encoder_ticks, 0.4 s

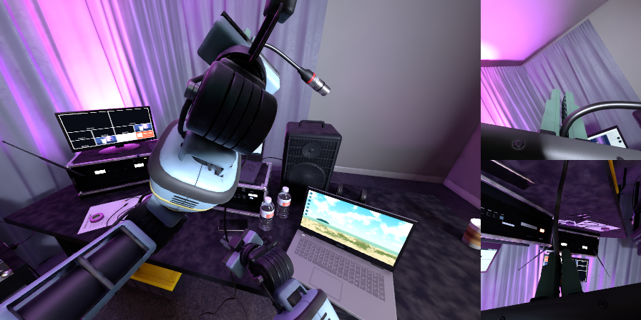R joints 41 -5 -44 93 -158 50 152, 500 165 216, 53 74 -42, -85 42 -33, 5. L joints 89 4 -38 119 -26 -87 -12, 493 100 754, 89 11 43, 39 -66 -64, 5. Torso joints 491. Head 14 26. Camera 138 23 696, 87 22 -44, 25 -97 0
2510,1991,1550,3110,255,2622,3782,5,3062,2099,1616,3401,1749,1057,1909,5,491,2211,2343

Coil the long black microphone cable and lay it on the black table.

2573,2207,1516,3266,343,2640,3584,0,3063,2098,1616,3400,1748,1056,1909,0,491,2211,2344
